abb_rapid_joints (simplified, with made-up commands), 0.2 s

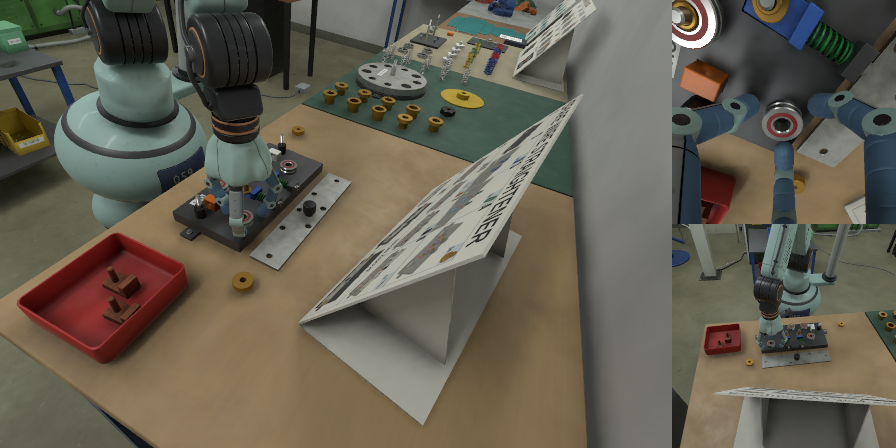R joints 25 14 115 6 43 -29, 369 -175 36, -1 0 -100, 100 1 -1, 45, tips 0 -31 147, 27 15 146, -27 16 146. Torso joints 224. Base. Camera 650 -495 423, -26 68 -68, 88 45 12
MoveAbsJ [24.5,14.0,114.5,5.8,43.0,-28.9], v10, fine, tool0;
g_MoveTo 45.3;
Set_thumb [0.0,-30.6,146.5];
Set_index [26.6,14.8,146.4];
Set_middle [-26.7,15.6,146.3];
Set_torso [223.6];
Set_base [0.0,0.0,0.0];

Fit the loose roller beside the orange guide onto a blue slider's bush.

g_MoveTo 39.9;
Set_thumb [0.0,-25.6,146.5];
Set_index [22.5,12.8,146.4];
Set_middle [-22.7,13.6,146.3];
Set_base [-0.1,0.0,0.0];
